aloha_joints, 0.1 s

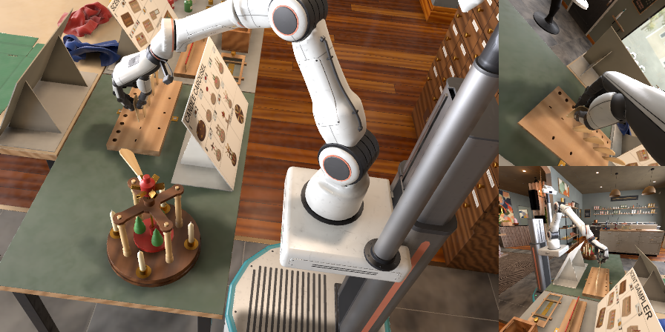R joints 30 28 97 31 30 -81, 673 -277 133, 0 -16 -99, 99 17 -2, 0, tips 23 59 176, 31 80 177, 6 78 175, -14 57 94, -30 56 85. Torso joints 522. Base. Camera 286 770 1059, 1 -68 -74, -99 -10 9
[0.523, 0.492, 1.701, 0.545, 0.528, -1.422, 0.00, 0.023, 0.059, 0.176, 0.031, 0.080, 0.177, 0.006, 0.078, 0.175, -0.014, 0.057, 0.094, -0.030, 0.056, 0.085, 0.522, 0.000, 0.000, 0.000]

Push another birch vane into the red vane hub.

[0.491, 0.435, 1.714, 0.414, 0.598, -1.416, 0.00, 0.023, 0.064, 0.174, 0.030, 0.077, 0.176, 0.006, 0.076, 0.174, -0.014, 0.057, 0.094, -0.030, 0.056, 0.084, 0.522, 0.000, 0.000, 0.000]
